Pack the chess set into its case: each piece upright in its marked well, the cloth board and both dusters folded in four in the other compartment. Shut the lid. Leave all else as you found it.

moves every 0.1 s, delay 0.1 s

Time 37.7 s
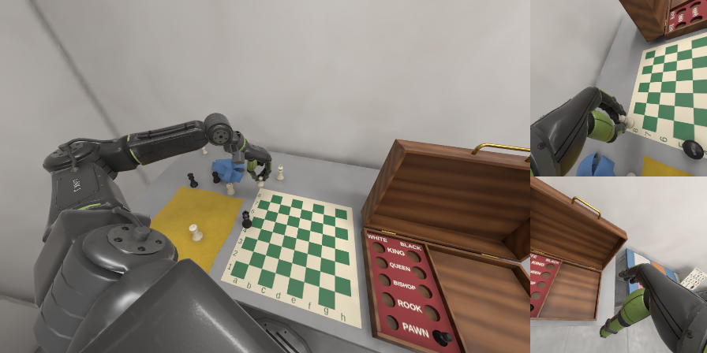C543 R635546249500600499560501580096t515488623i521606624m504606625r487607622l472604602e618545171 L499602360500600500408500460003t515464624i524441626m506452624r490457556l478458551e405563327 E537543

L540499470
L538499467
L537499466
L537499466
L537499466
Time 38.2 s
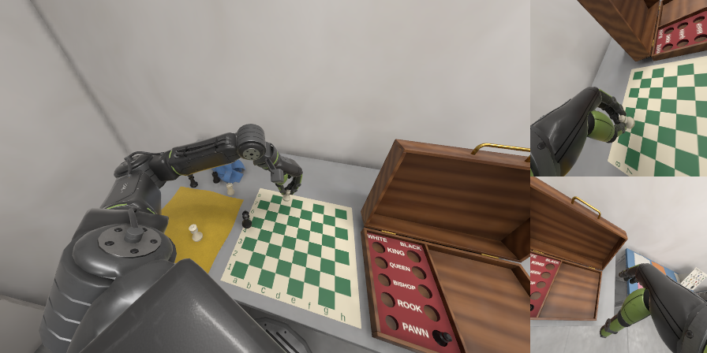C543 R635546249500600499560501580096t515488623i521606624m504606625r487607622l472604602e617545171 L520602343500600500408500460003t515464624i524441626m506452624r490457556l478458551e425577337 E537543

L537499466
L537499466e549511511
L537499466e551510508
L535499466
L530500465500500499500
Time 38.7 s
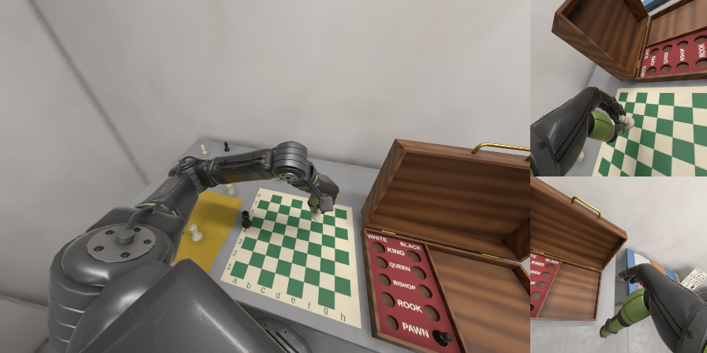C543 R635546249500600499560501580096t515488623i521606624m504606625r487607622l472604602e617545171 L540602324499600500408499460003t515464624i524441626m506452624r490457556l478458551e452584341 E537543

L524500465
L519501465
L516501465500499500500
L516501465
L517501465500499499500
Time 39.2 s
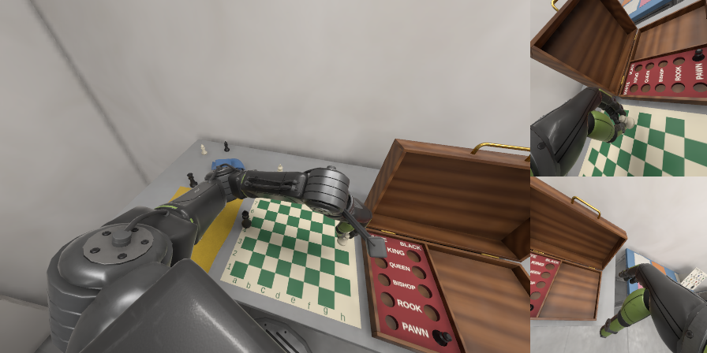C543 R635546249500600499560501580096t515488623i521606624m504606625r487607622l472604602e617545171 L551603306500600500409500460003t515464624i524441626m506452624r490457556l478458551e474588338 E537543

L517501465t503493499i499508497
L516501465500499500500e537500486
L516501465500499500500e537490489
L516501465500499500500e535481492
L516502465e535476492
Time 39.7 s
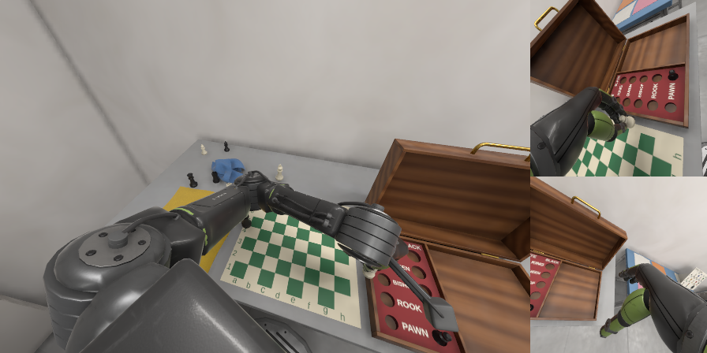C543 R635546249500600499560501580096t515488623i521606624m504606625r487607622l472604602e617545172 L561604287500600500409500458003t515464625i524441626m506452624r490457556l478458551e493585332 E537543

L516501465e535474489
L516501465499499500500e535474486
L516502467e532473485
L510509477500499499500e521479489
L504514489e509487496
